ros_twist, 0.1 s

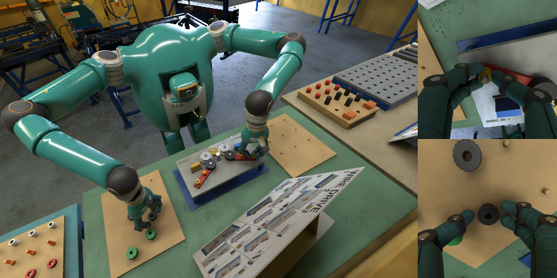R 487 -297 19, 0 0 -100, -72 69 0, 34, tips 0 -26 145, 12 25 147, -12 25 147. L 485 106 89, 0 3 -100, -28 -96 -3, 7, tips 0 12 145, 12 -12 146, -12 -12 147. Base. Camera 809 -193 650, -62 26 -74, 46 89 -7

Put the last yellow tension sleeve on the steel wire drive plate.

right_twist: {linear: {x: 0.000, y: 0.000, z: 0.000}, angular: {x: 0.00, y: 0.00, z: 0.00}}
right_gripper: {position: 0.025}
right_thumb: {thumb_x: 0.000, thumb_y: 0.010, thumb_z: 0.000}
right_index: {index_x: 0.000, index_y: 0.000, index_z: 0.000}
right_middle: {middle_x: 0.000, middle_y: 0.000, middle_z: 0.000}
left_twist: {linear: {x: 0.000, y: 0.000, z: 0.000}, angular: {x: 0.00, y: 0.00, z: 0.00}}
left_gripper: {position: 0.010}
left_thumb: {thumb_x: 0.000, thumb_y: 0.012, thumb_z: 0.001}
left_index: {index_x: 0.000, index_y: -0.022, index_z: 0.001}
left_middle: {middle_x: 0.000, middle_y: -0.031, middle_z: 0.000}
cmd_vel: {linear: {x: 0.000, y: 0.000}, angular: {z: 0.00}}
